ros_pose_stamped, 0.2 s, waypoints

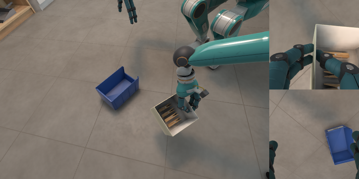R 560 -238 400, 0 0 -100, 0 100 0, 126, tips 0 -75 146, 12 74 147, -12 74 147. L 603 321 245, 1 43 -90, 100 -2 0, 0, tips 0 7 145, 12 -7 146, -12 -7 146. Camera 896 418 763, -25 -50 -83, -84 53 -6
right_pose: {position: {x: 0.5598, y: -0.2384, z: 0.4003}, orientation: {x: 0.000, y: 1.000, z: -0.001, w: 0.000}}
right_gripper: {position: 0.1261}
right_thumb: {thumb_x: 0.0000, thumb_y: -0.0749, thumb_z: 0.1456}
right_index: {index_x: 0.0115, index_y: 0.0737, index_z: 0.1467}
right_middle: {middle_x: -0.0115, middle_y: 0.0737, middle_z: 0.1467}
left_pose: {position: {x: 0.6030, y: 0.3206, z: 0.2447}, orientation: {x: -0.695, y: -0.684, z: -0.157, w: 0.156}}
left_gripper: {position: 0.0000}
left_thumb: {thumb_x: 0.0000, thumb_y: 0.0071, thumb_z: 0.1447}
left_index: {index_x: 0.0115, index_y: -0.0066, index_z: 0.1458}
left_middle: {middle_x: -0.0115, middle_y: -0.0073, middle_z: 0.1461}

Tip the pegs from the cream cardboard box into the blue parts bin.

right_pose: {position: {x: 0.5598, y: -0.2385, z: 0.4003}, orientation: {x: 0.000, y: 1.000, z: 0.000, w: 0.000}}
left_pose: {position: {x: 0.6147, y: 0.2684, z: 0.2501}, orientation: {x: -0.679, y: -0.714, z: -0.118, w: 0.124}}
left_thumb: {thumb_x: 0.0000, thumb_y: -0.0145, thumb_z: 0.1317}
left_index: {index_x: 0.0115, index_y: 0.0106, index_z: 0.1371}
left_middle: {middle_x: -0.0115, middle_y: 0.0099, middle_z: 0.1375}
